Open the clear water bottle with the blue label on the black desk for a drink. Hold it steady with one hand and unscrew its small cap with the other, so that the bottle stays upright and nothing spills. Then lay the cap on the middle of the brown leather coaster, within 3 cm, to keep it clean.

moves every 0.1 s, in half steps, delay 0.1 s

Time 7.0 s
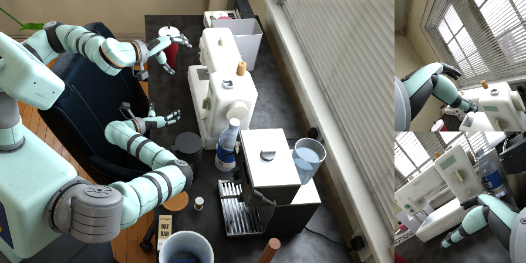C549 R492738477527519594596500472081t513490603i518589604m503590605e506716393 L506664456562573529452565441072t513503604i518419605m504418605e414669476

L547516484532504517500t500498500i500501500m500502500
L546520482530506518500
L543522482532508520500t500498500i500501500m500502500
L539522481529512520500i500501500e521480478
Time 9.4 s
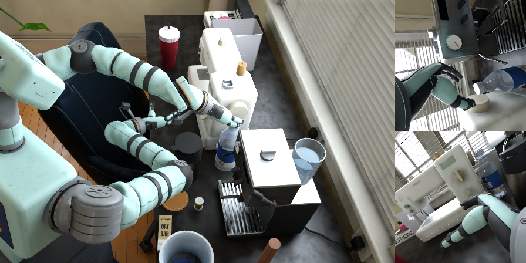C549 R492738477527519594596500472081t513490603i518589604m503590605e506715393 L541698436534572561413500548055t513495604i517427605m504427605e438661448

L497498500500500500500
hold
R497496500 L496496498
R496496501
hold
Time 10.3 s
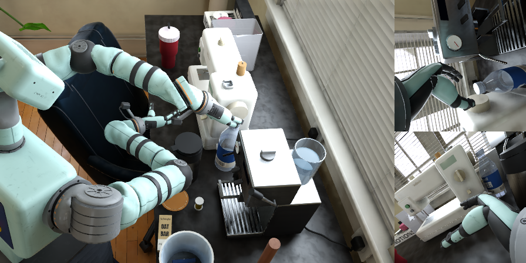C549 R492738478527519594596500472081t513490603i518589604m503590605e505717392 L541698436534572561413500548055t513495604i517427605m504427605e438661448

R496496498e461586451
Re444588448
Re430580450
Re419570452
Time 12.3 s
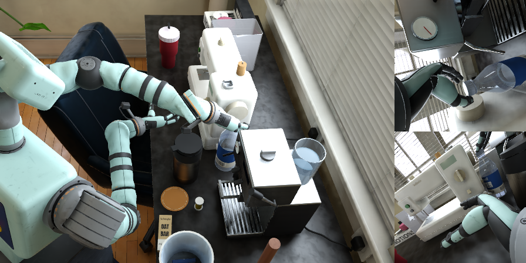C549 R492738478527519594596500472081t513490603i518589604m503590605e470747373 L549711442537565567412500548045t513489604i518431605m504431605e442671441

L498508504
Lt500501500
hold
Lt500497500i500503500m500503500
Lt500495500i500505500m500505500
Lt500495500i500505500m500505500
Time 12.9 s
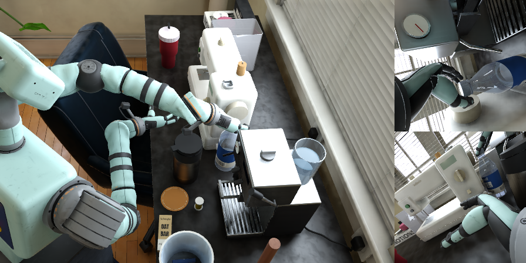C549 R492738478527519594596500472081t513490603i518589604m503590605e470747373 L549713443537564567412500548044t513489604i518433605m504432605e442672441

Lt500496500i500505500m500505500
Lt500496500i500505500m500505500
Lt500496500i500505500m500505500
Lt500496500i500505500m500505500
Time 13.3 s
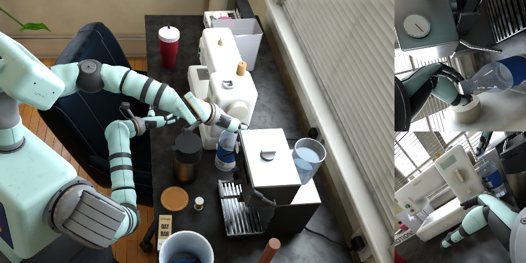C549 R492738478527519594596500472081t513490603i518589604m503590605e470747373 L549712443537564567412500548032t513484604i518439605m504439605e442672441

Lt500501500i500505500m500505500
Li500499500m500503500
Lt501488498i500506499m500503499
Lt502476494i500513496m500505498
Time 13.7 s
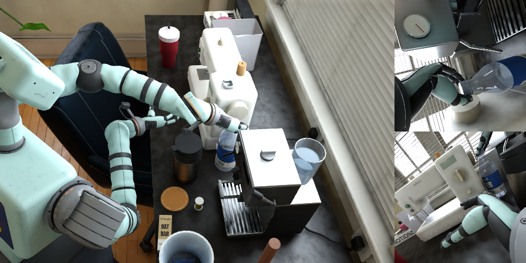C549 R492738478527519594596500472081t513490603i518589604m503590605e470747373 L549712443537564567412500548030t513485605i518441605m504443606e442672441

Lt503469489i499519493m500509496
Lt502471490
Lt502471490i499520493m500511496
hold
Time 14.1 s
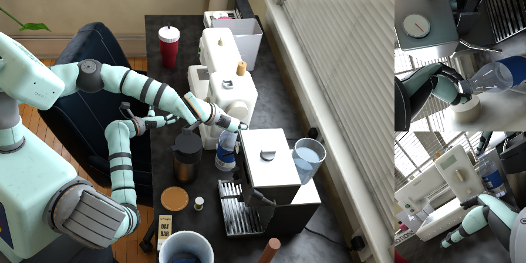C549 R492738478527519594596500472081t513490603i518589604m503590605e470747373 L549713443537564567412500548026t513481604i517442605m503443605e442672441

hold
hold
hold
hold
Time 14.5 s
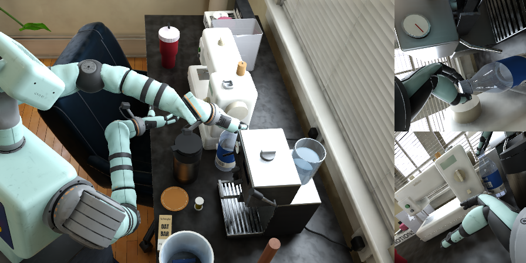C549 R492738478527519594596500472081t513490603i518589604m503590605e470747373 L549713443537565567412500548026t513482604i517442605m503443605e442672441

L493492498
hold
hold
hold
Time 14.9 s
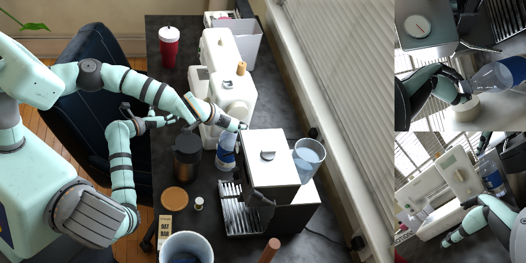C549 R492738478527519594596500472081t513490603i518589604m503590605e470747373 L549712443537565567412500548026t513482604i518442605m503443605e442672442

L487488495
L478480493
L468474491
L461468490
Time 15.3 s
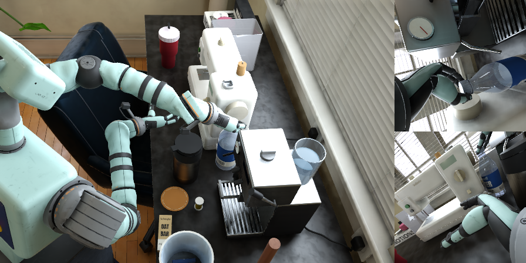C549 R492738478527519594596500472081t513490603i518589604m503590605e470747373 L546710442537564567412500548026t514482604i518442605m503444605e440668446

L457462491
L457456491500502500500
L465440491501506501500
L476422495501508501500
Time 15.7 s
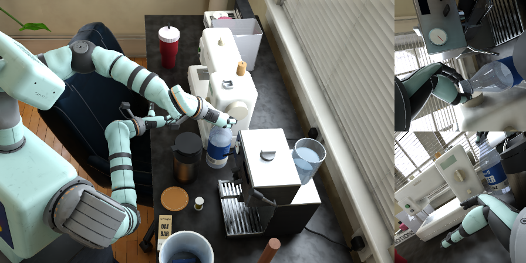C549 R492738478527519594596500472081t513490603i518589604m503590605e470747373 L538702440538564567413500550026t514482604i518443605m503444605e434661454

L487406495500512500500
L493398498500514500500
L496396498500514500500
L493396498500514500500t501470489m501509496
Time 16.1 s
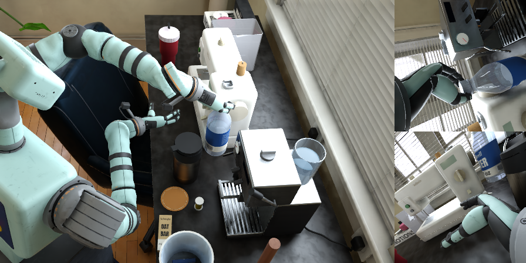C549 R492738478527519594596500472081t513490603i518589604m503590605e470747373 L536682440544564563418500558026t513482604i518443605m503444605e431651455

L485400498500518500500
L473406497500524500500
L452432495500530500500
L431460495499534499500
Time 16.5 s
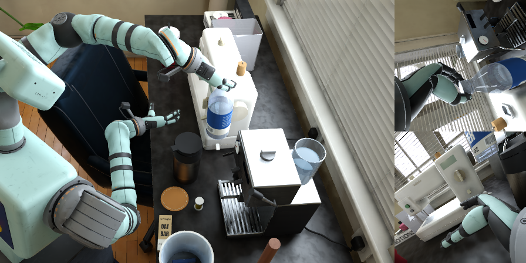C549 R492738478527519594596500472081t513490603i518589604m503590605e470747373 L532662439554564555429499570026t513482604i518443605m504443605e425645459

L421480499499536499500
L419492506500536500500
L422498525500536503500
L430500548500534503500
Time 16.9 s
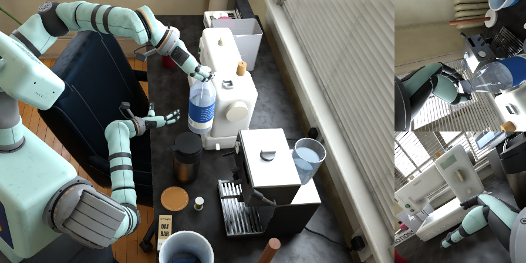C549 R492738478527519594596500472081t513490603i518589604m503590605e470747373 L516658440567563538450500587026t513482604i518443605m504443605e411651473

L443498571499530501500
L455498587499526501500
L463500593500522503500
L466500593500520503500e484522512
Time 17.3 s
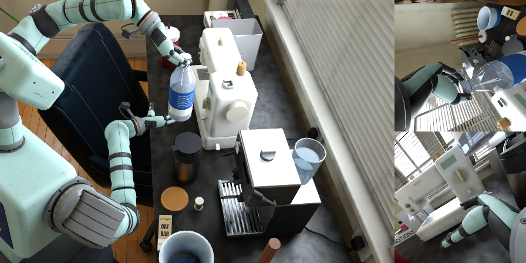C549 R492738478527519594596500472081t513490603i518589604m503590605e470747373 L504658456574564522471500596026t513482604i518442605m504443605e403660481

L465498592500522500500e488516508
L463500590500522500500
L466514585501520501500
L471532575501518501500e523536495
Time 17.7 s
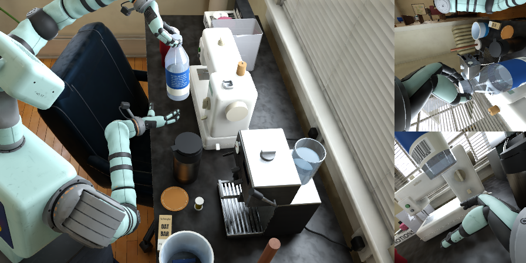C549 R492738478527519594596500472081t513490603i518589604m503590605e470747373 L497659477577564509488500599026t512482604i518443605m504443605e401663482

L481556550500514503500e520554495
L492576524500508503500
L497580506501506501500
L497580497501506501500
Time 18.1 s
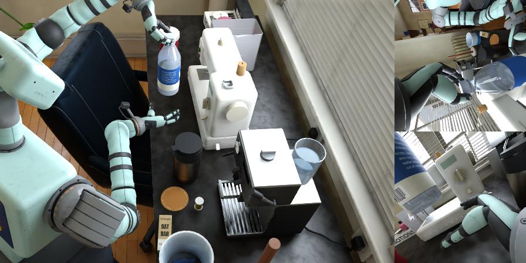C549 R492738478527519594596500472081t513490603i518589604m503590605e470747373 L494673487577564502497500600026t512481604i518442605m504443605e402675482

L497580497501504501500
L497580497500504500500
L497578497500506500500
L499576496500506500500
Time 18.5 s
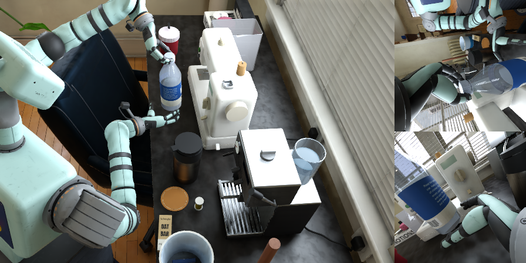C549 R492738478527519594596500472081t513490603i518589604m503590605e470747373 L494692487577564499501500600026t512481604i518443605m504443605e401687482

L499568496500504500500
L499556496501504501500
L499542496
L499530496e502510496
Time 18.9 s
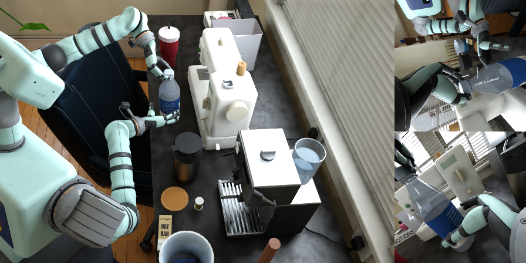C549 R492738478527519594596500472081t513490603i518589604m503590605e470747373 L494707487576564496505500600026t512481604i518443605m504443605e401695480

L497518497500500500500e501504499
L497510497
hold
hold
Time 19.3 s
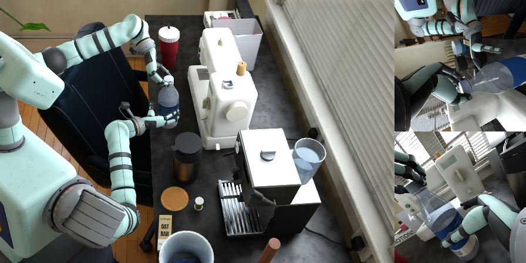C549 R492738478527519594596500472081t513490603i518589604m503590605e470747373 L494712487576564496505500600026t512481604i518443605m504443605e400696480

L497494497
hold
hold
hold
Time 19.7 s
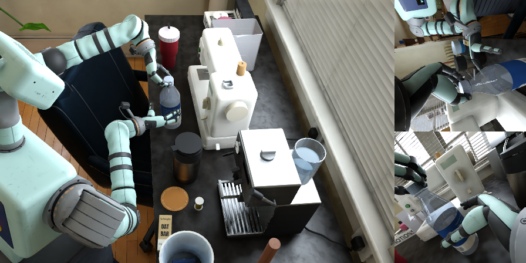C549 R492738478527519594596500472081t513490603i518589604m503590605e470747373 L494712487576564496505500600026t512481604i518443605m504443605e400696480

L500494494
hold
hold
hold
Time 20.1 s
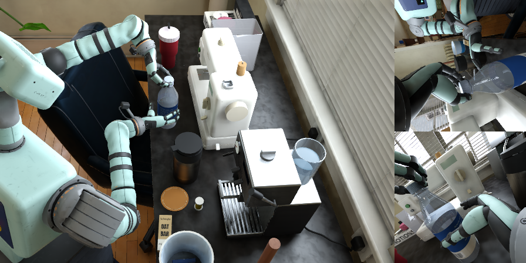C549 R492738478527519594596500472081t513490603i518589604m503590605e470747373 L494712487576564496505500600026t512481604i518443605m504443605e400696480

L500494497
hold
hold
hold
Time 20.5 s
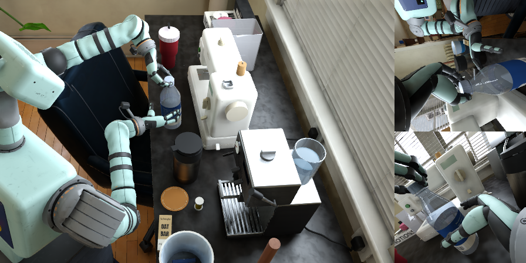C549 R492738478527519594596500472081t513490603i518589604m503590605e470747373 L494712487576564496505500600026t512481604i518443605m504443605e401696480

Lt504470489i499519494
hold
hold
hold
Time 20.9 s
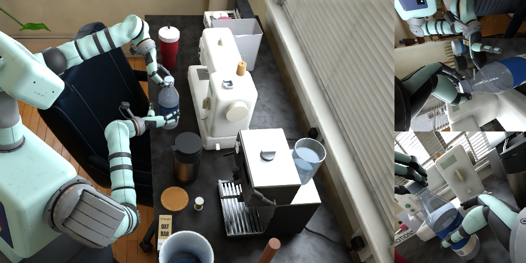C549 R492738478527519594596500472081t513490603i518589604m503590605e470747373 L494712487576564496505500600026t514481604i518442605m504443605e401696480

hold
hold
hold
hold
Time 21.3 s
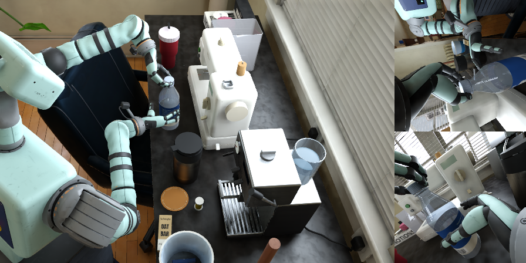C549 R492738478527519594596500472081t513490603i518589604m503590605e470747373 L494712487576564496505500600026t514481604i517442605m504443605e401696480

R502496496 L499494496
R510496496500496500500 L500494494t502463484i499525490m500513495
R517496498500490500500e543498496 L503494494t503461482i499526489m500514495
R520496507500486500500e562490503 L507494493i501527489
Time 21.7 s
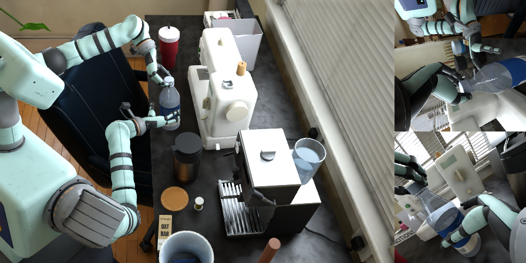C549 R493738478525519595597500474081t513490603i518589604m503590605e474747372 L494712486576564496505500600026t513481604i514442605m503443605e401696480

R519498518500484500500e566482510 L507496493
R514496530500484500500e563474521 L505496493
R510496537500484500500e557468530 L503496494
R507496534500488500500e545468529
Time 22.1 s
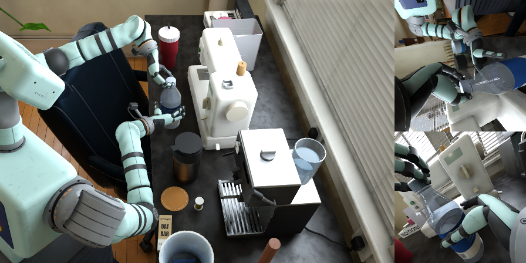C549 R497738484514519597599500486081t513490603i518589604m503590605e488742376 L496712486576565496505500600025t513481604i519443605m503444606e402696479

R504496526500492500500e524476524 L499494496
R501494513e509488513
hold
hold
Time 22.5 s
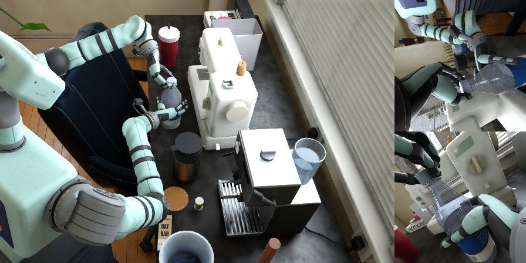C549 R497738489509519598600500490081t513489603i518590604m503590605e491739379 L496712486576565496505500600025t513481604i519443605m503444606e403696479

Rt500503501m500497500 L499496496t503469488i498520493m501510496
Rt500501500m500495500 Lt501489498i499507499m500504499
Rm500495500 Lt500501500i500499500m500499500
Rt500499500m500495500 Lt500501500i500499500m500499500
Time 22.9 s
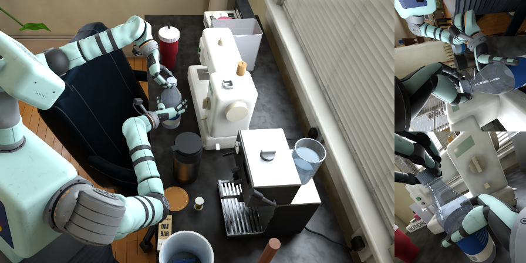C549 R497738489509519598600500491081t513491604i518590604m503586605e491739379 L496712486576564496505500600027t513482605i520442606m503443606e403696479

Rm500495500 Lt500501500i500498500m500498500
Rm500495500 Lt500501500i500498500m500498500
Rm500495500 Lt500504499i500495499m500495499
Rm500495500 Lt500508499i499491499m500491499
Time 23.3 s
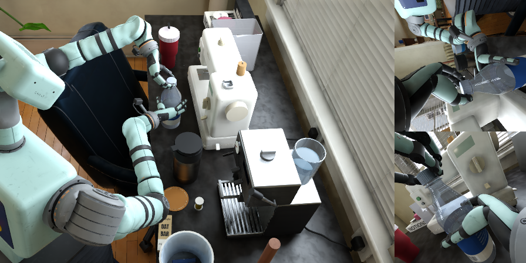C549 R497738489509519598600500491081t513489603i518590604m504580605e491739379 L496712486576564496505500600033t513485605i520440606m503440606e403696479

Rm500499500 Li499494500
Rt500520504i500490503m500495500 Lt500502500i499497500
Rt501537502i499479504m500490499 Lt500499500i499499500
Rt502548497i499471503m500484498 Lm501500500
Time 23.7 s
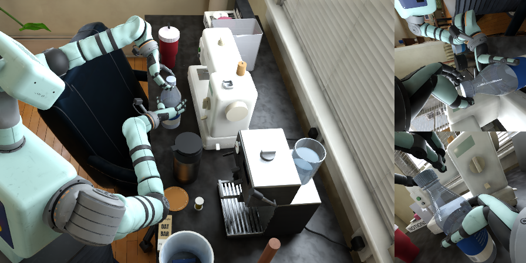C549 R497738489509519598600500491074t513495605i518585605m503579605e491739379 L496712485576564496505500600047t513492604i519433605m503432605e403696479

Rm500482498 Lt500497500
R500500497t502539494i500476501m500480497 L500496497
R500504497t501537494 Lt500497501
L502496496
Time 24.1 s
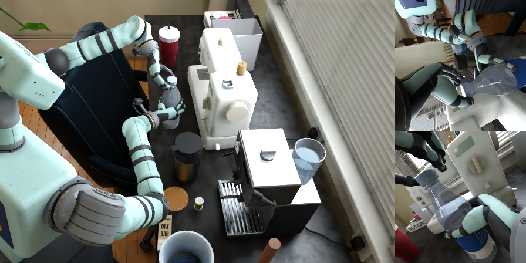C549 R497738489509519598600500491055t514506606i518575608m503574605e491739379 L497712486576564496505500600045t513490604i518432605m504432605e403696479

R499502499
Lt500497500
hold
L500498500t500499500i500502500m500502500
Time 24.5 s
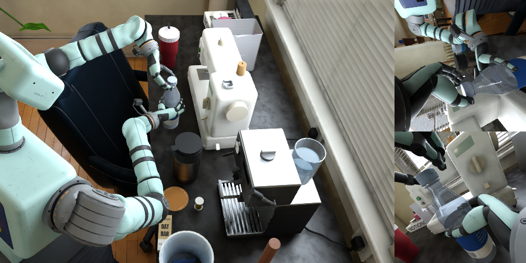C549 R497738489509519598600500491054t515507606i518574608m503573605e491739379 L497712485576564496505500600045t513490605i518432605m504432605e403696479

L498498504t500489499i500507500m500503500
Rt498534493m501485497 L498500510t502475494i499516497m500508498
L498498507t503463488i499523494m500512497
Lt500505501i500494501m500498501
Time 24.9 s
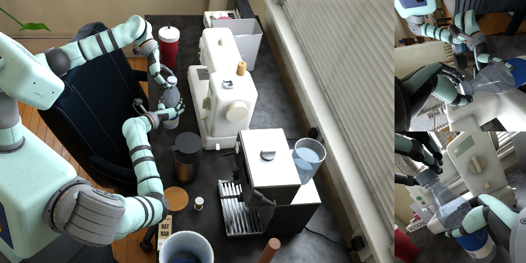C549 R497738489509519598600500491053t514507606i518574608m504573605e491739379 L497712487576564496505500600029t513480604i517440604m504438604e404695479

Lt500510501i500492501m500494502
Lt501495499i500502500m500500501
L499498499t503470490i500519495m500511497
Lt506454478i499531489m500518494
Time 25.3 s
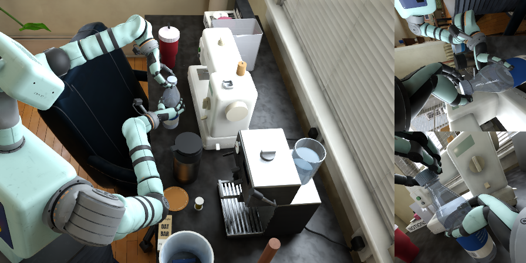C549 R497738489509519598600500491053t514507606i518574608m504573605e491739379 L497712487576564496505500600032t513483604i517439605m504437605e404695479

Lt507454473i499531486m500516494
Li501532485
hold
Lm501515494
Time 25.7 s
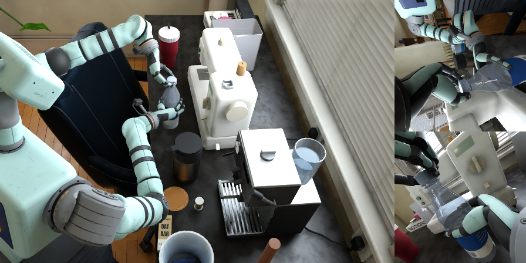C549 R497738489509519598600500491053t514507606i518573608m504573605e491739379 L497712487576564496505500600025t512478604i517440605m503441604e404695479

Rt497534493i499484500m500485498
hold
L499496496500498500500
L499496496500486500500
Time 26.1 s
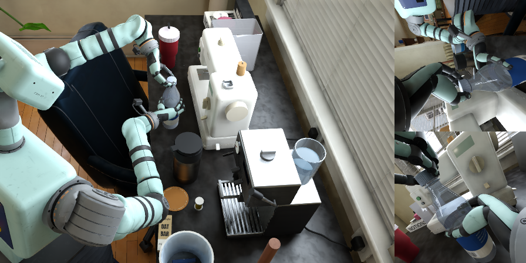C549 R497738489509519598600500491053t514507606i518574608m504573605e491739379 L497712487576565496505500600025t512478604i517440605m503441604e404695479

L499498496500474500500
L499496493499466499500
L499496493500464497500
R501502499500500500500 L500496494501462499500
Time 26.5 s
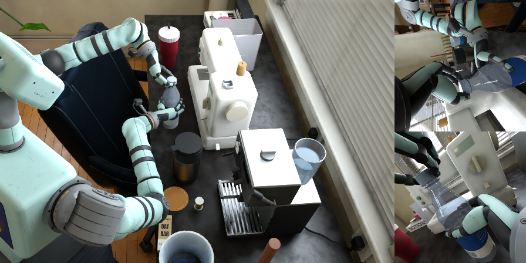C549 R497738489509519598600500491053t514507606i518574608m504573605e491739379 L496712487575565512485500599025t510479604i517441604m503442604e395700481

L500496494500460500500t510454472i500530487m501514495
L500496494500460500500
L500494494501460499500
L500496494501460499500
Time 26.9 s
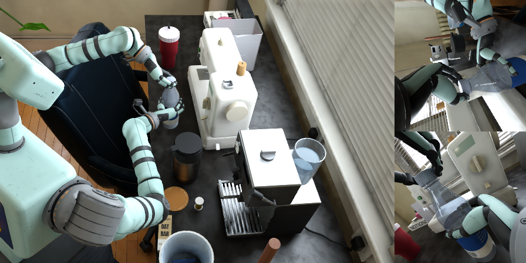C549 R497738489507519598600500492054t513506606i518573608m504572605e491739378 L497712487569565532457500590023t508478604i517442604m504444604e389701482

L502496496501460499500t512455472m500511496
Ri499486500m499487498 L500498494501460501500t511460474i500532485
Rt505537494i498484500m499490498 L500500494500462503500t507476484i500523489m500509497
L502500496495464507500
